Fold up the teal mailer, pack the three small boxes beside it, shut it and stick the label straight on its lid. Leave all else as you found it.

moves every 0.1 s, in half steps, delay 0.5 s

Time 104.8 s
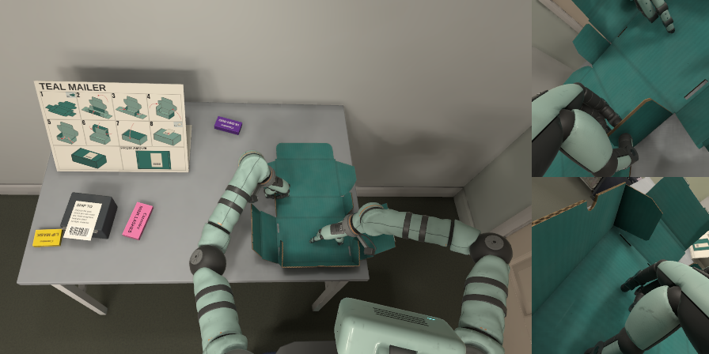C561 R570794355500600500400500505052t512495604i513583605m505536562e655725327 L531787388489599499401489490000t515470591i516456592m505463562e485749323

Rt502506501 L504494496497500500500
L507490490
L504486484494500500500t501491495m500500498
L502484479492500500500
Rt502507501 L502482473
L500482469m500500498
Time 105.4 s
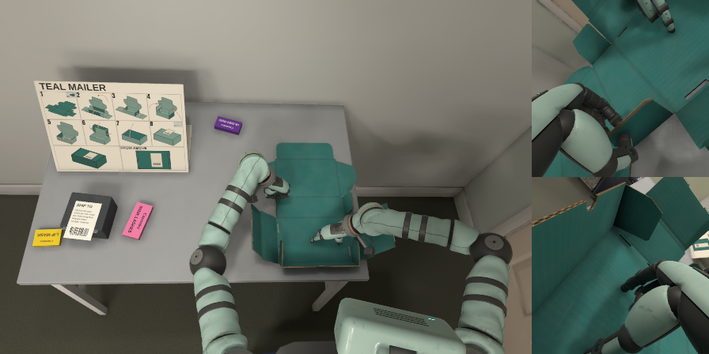C561 R570794355500600500400500505052t513495605i513583605m505536562e655725327 L531787388490599499401490490000t515469590i516457592m505463558e485749323

L500484466503500500500
Ri498498501 L502484465508500500500
L503488463510500502500t502490495i502510493m500499499e476520479
Ri497497501 L503494463510500502500
Rt500506502 L505496465508500500500
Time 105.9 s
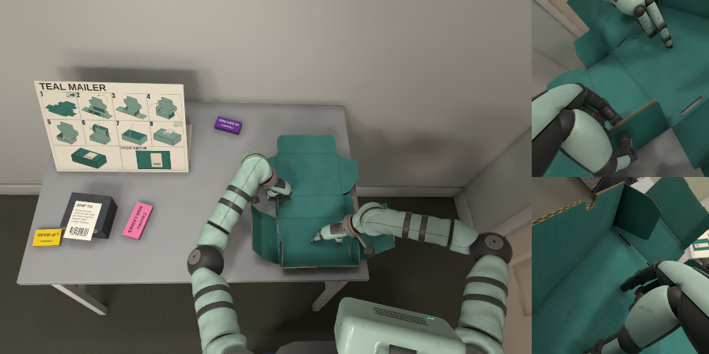C561 R570794355500600500400500505052t513495604i514584605m505536562e655725327 L533784384490599495401489491000t514469590i516457592m505463555e482749322

Ri497496501 L505502465508500500500
L503510466508500500500
Rt500507501i499495501 L503514469508500500500
Rt500513501i499488502m500500498 L503518472508500500500
Rt501522501i500479503m500500497 L502522476507502501500
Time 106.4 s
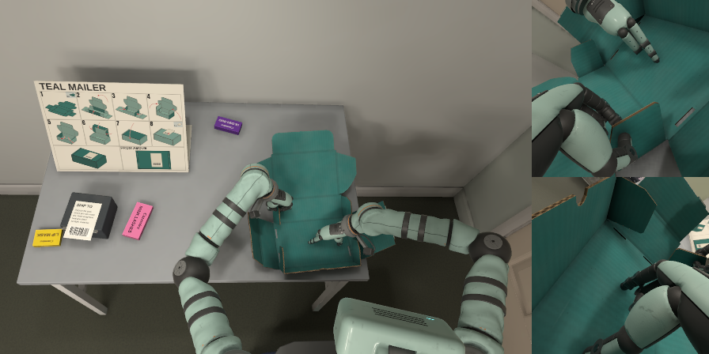C561 R570794355501600500400501504052t514495604i514585605m505536562e655725327 L532782375489599503401489490000t514469591i516458592m505462553e474754316

Rt501525501i500476503 L500520483507502501500
Rt501522501i500480502m500500497 L500516489504500501500
Rt500519501
Rt501515500i501489501m500500497
Rt501511500
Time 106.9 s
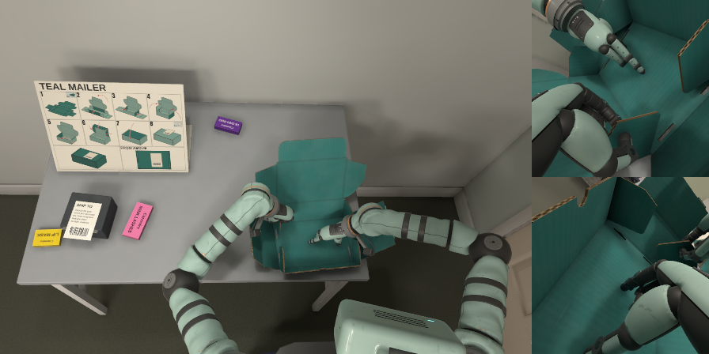C561 R570794355500600500400500505052t513496605i513584605m505536562e655725327 L533783366489599512401491489000t515469590i516458592m505462553e468759310

Rt500507500i500494500m501500497 L499508504
Rt500501500i500499500 L497508500500498500500t501487493i503511492
Rt500498500i500502500m500500498 L494506486497490500500t502481488i504516487
Rt500496500i500503500m500501499 L492506474497484500500t502480487i504518485
Rt500495500i500505499m500501501 L497510475500490500500t503480486
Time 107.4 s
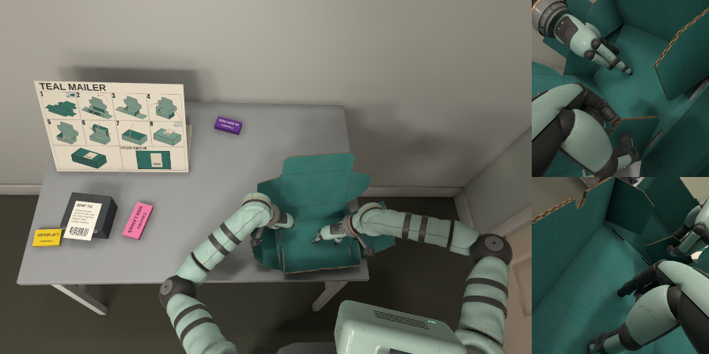C561 R570794355500600501400500505038t513505606i513575607m505536557e655725327 L533785363489598516401491489000t515469590i516458591m505462553e466761307

Rm500500502 L503514480501496501500t504480486i505518484
Rt499498500i500502499m500500502 L504516487
Rt499501500i499500500 L506516494
Rt500505500i500496500m500501499
Rt500507500i500495500m500500498 L500510500
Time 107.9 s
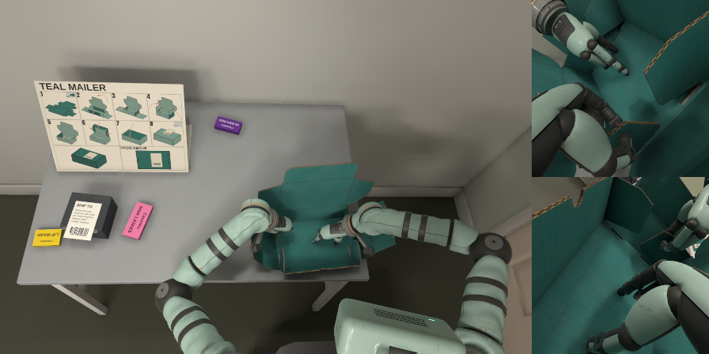C561 R570794355500600500400500505040t514504606i513576607m505537554e655725327 L532786360488598515402491482000t514469591i516458592m505462552e464762304

hold
Rt500504500i500496500m500500498
R504520501t500503500i500498500
R506514500t500500501i500501500m500500501
R504502499t500495500i500505499m500500505
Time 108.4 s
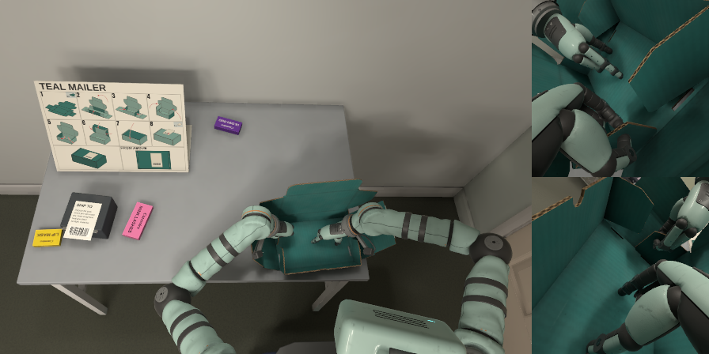C561 R570794355500600500400500505042t513502606i513577607m506537556e655725327 L533788357488598516402491481000t513469591i516458592m506461551e463764302

R503482500t500491499i500507499m500501507
R503458500t500490498i500507498m500500505
R500436497i500504499m500500504
R499424499i500501500m500499503
R499426499t500499500
R499438490501498499500e506460494
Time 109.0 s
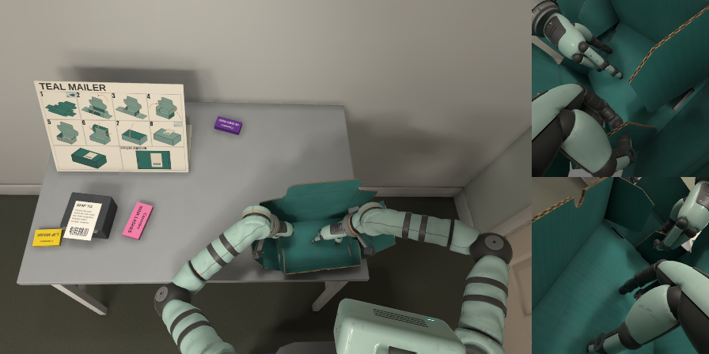C561 R570793355500600500400500505045t513501606i513580606m506537556e655725327 L533788357488598516402491481000t514469591i516458591m506461551e463764302

R489466455511494500500e507464493
R483494419523490500500t500501500 Lt505479485i504517486
R480506399528486500500
R480510397530484502500
R481524409525486503500
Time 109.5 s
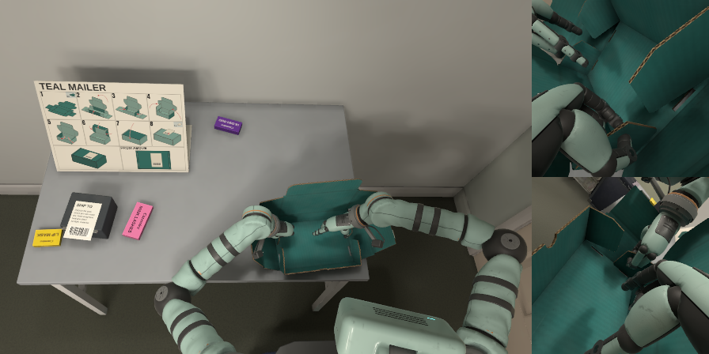C561 R570776355500600501400500505056t513493604i513586605m506537562e658715326 L533788357487598516402491481000t514469591i516458592m506461551e463764302

R482538431520488503500
R489544466510494502500
R496542493
R497520511
R497494520
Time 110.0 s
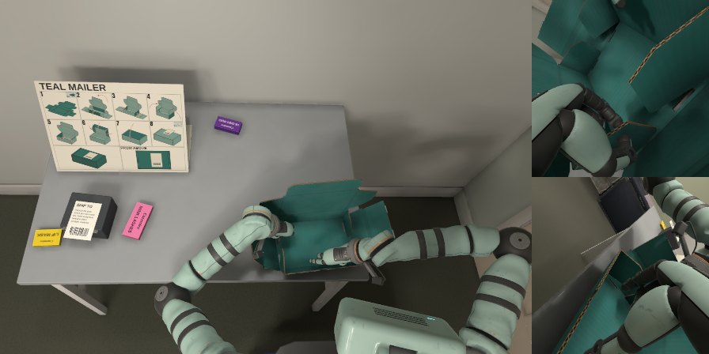C561 R566775332498597524400499493054t513494604i513585605m506537562e659709324 L533788357487598516402491481000t514469591i516458592m506461551e463764302

R497484523
R497486525
R497490525
R495492524501500501500
R497494514
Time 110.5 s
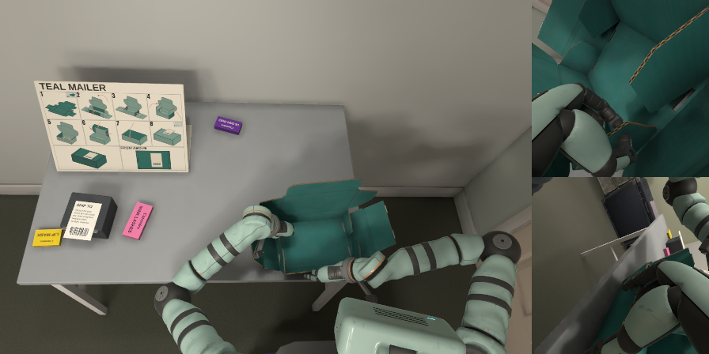C561 R563784328496595530401499489054t513494604i513585605m506537562e657720326 L533788357487598516402491481000t514469591i516458592m506461551e463764302

hold
hold
Ri499500500
hold
hold
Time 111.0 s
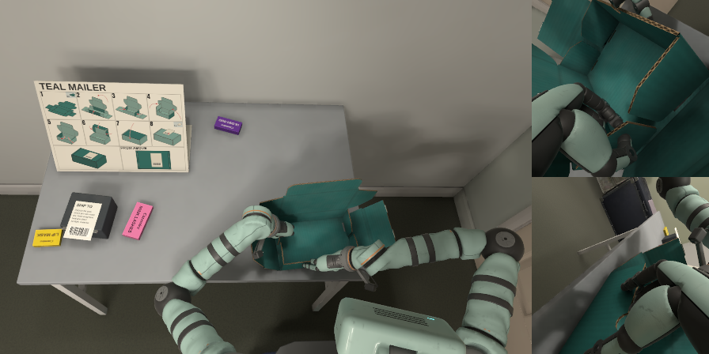C561 R562781334495595531401499489054t513494604i513585605m506537562e656716326 L533788357487598516402491481000t514469591i516458592m506461551e463764302

Lt506478484
R497498500
hold
Ri499501499
hold
R500498497i498502499
R501492493
R504482487
R516464487i500502499
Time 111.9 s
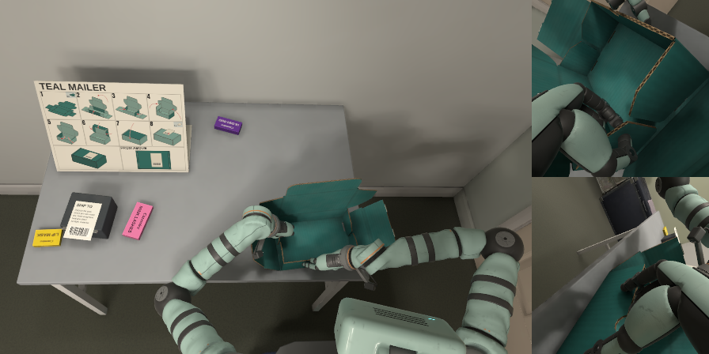C561 R562781335495595531401499489054t513494604i513584605m506537562e656715327 L533788357487598516402491481000t514469591i516458592m506461551e463764302

R528450495i501502499
R545450512496500501500
R558454528491498506500
R567452538490498507500
R572450542490498507500 Li504517487
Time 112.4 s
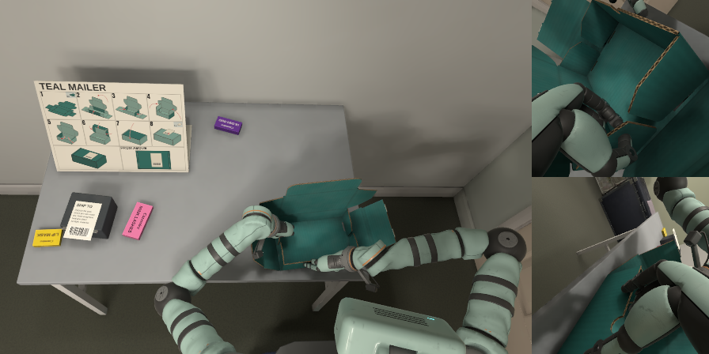C561 R563778333495595531401498489054t513494604i511583605m506537562e657714326 L533788357487598516402491481000t514469591i516458592m506461551e463764302

R574452542489498508500i500503499
R577456539490498510500
R582464538491498508500
R584472538490498507500
R586478536489498508500
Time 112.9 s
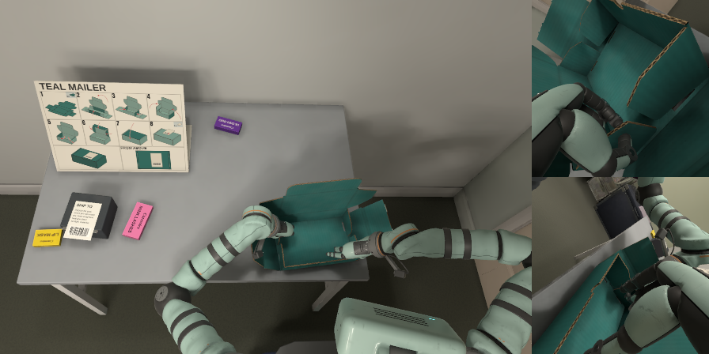C561 R578765339491596525401494489053t513494604i512582606m506537562e670702315 L533788357487598516402491481000t514469591i516458592m506461551e463764302

R586484533489498508500
R586502531489498508500
R585520526489496508500e516550487
R583532519490496507500e517592492
R582544515490498507500e513606490
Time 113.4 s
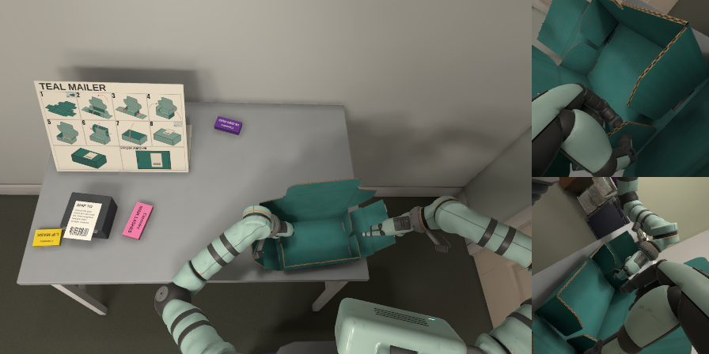C561 R601755350482597516402484488053t513494604i512582606m506537562e683704301 L533788357488598516402491481000t514469591i516458592m506461551e463764302

R573558512490500507500e503602494
R558564511490500507500e491592503 Lt504479485i505518484
R534568506490500507500e486574508
R514564503493498504500e484554510
R503548500494498503500e484544510
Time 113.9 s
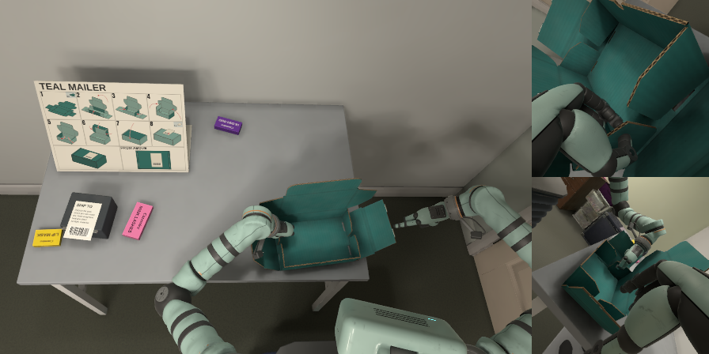C561 R625759356473596506404474487053t513494604i512582606m506537562e689716295 L533788357488598516402491481000t514469591i516458592m506461551e463764302

R500532500496500501500e486536506
R499516499e491520506
Re496508504
hold
R497496500
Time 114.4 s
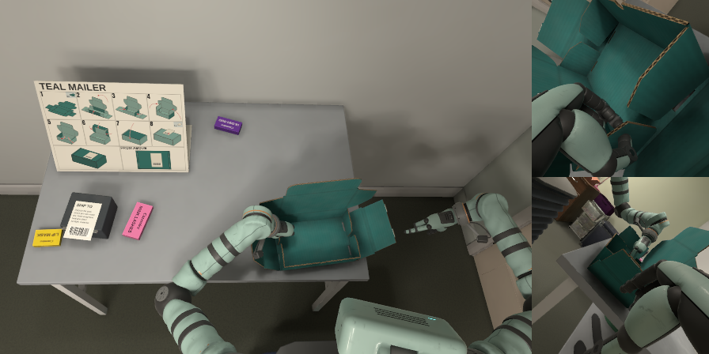C561 R637777358466594498407466488053t513494604i512582606m506537562e688737294 L533788357488598516402491481000t514469591i516458592m506462551e463764302

hold
hold
R496496499
hold
hold
hold
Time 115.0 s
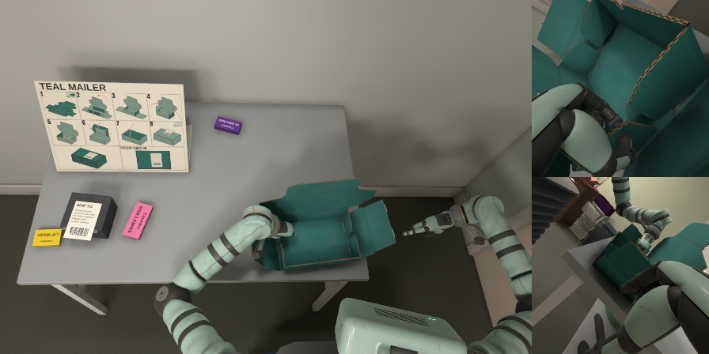C561 R637780358466594496407465489053t513494604i512582606m506537562e686742295 L533788357487598516402491481000t514469591i516458592m506462551e463764302

Rm500500501
Rt500499500i502505499m499501511
Rt500497500i504506499m498511529
Rt500496499i505507498m498536539
Rm499546531
Rm500542514
Rm500524502
Rm500511500
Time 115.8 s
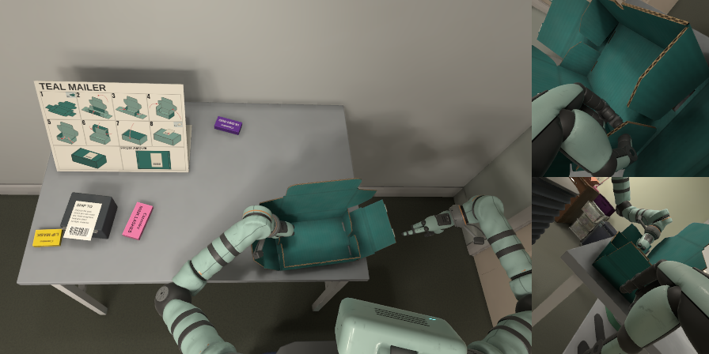C561 R637780358466594496407466489053t513493604i513582606m505536565e686742295 L533788357487598516402491481000t514469591i516458592m506462551e463764302

hold
Rm500502500
hold
R484498498
R465496495e490522507
